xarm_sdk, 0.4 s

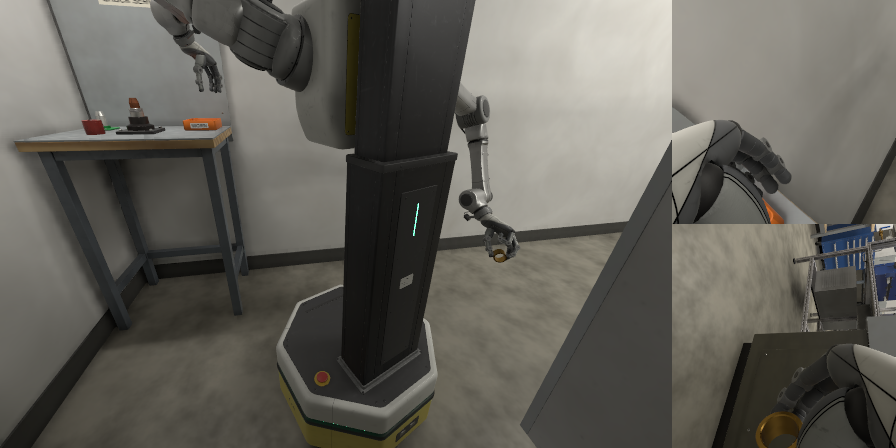R -176 -502 506, -43 56 -71, -79 -62 0, 33, tips 15 27 134, 25 75 135, 6 77 135, -11 47 60. L 656 227 1043, -1 0 -100, -66 75 1, 67, tips 12 -9 134, 25 -92 135, 7 -93 136, -11 -92 132. Base. Camera -533 460 1022, 75 -51 -43, -56 -83 1
right.set_servo_cartesian([-175.9, -502.5, 506.4, -179.7, 44.9, -51.8])
right.set_gripper_position(271)
right.move_thumb(14.7, 27.1, 133.7)
right.move_index(25.5, 75.5, 134.9)
right.move_middle(6.3, 77.2, 134.8)
right.move_ring(-10.8, 46.8, 60.4)
left.set_servo_cartesian([656.1, 226.8, 1042.8, 179.6, -0.4, -138.6])
left.set_gripper_position(549)
left.move_thumb(11.8, -9.3, 133.6)
left.move_index(24.8, -92.4, 135.2)
left.move_middle(6.8, -92.6, 135.6)
left.move_ring(-11.3, -92.5, 131.7)
base.move(0.0, 0.0, 0.0)

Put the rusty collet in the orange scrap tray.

right.set_servo_cartesian([-175.8, -502.3, 507.1, -179.7, 45.0, -51.8])
right.set_gripper_position(153)
right.move_thumb(13.7, 63.1, 119.7)
right.move_index(23.5, 56.8, 129.7)
right.move_middle(5.8, 57.3, 127.6)
right.move_ring(-10.8, 46.9, 60.4)
left.set_servo_cartesian([656.3, 227.4, 1042.9, 179.7, -0.4, -138.6])
base.move(67.2, 102.6, 0.1)
